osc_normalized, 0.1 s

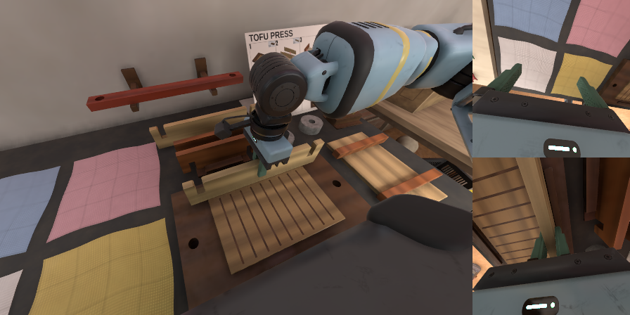R 427 -171 85, 0 1 -100, 100 0 0, 16. L 433 394 243, 0 0 -100, 0 -100 0, 110. Base. Head -22 50. Camera 228 -29 409, 60 -24 -77, -37 -93 0

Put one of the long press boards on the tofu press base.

[0.000, -0.002, -0.005, 0.000, 0.000, 0.000, 1.00, 0.000, 0.000, 0.000, 0.000, 0.000, 0.000, -1.00, 0.000, 0.000, 0.000, 0.000, 0.000]
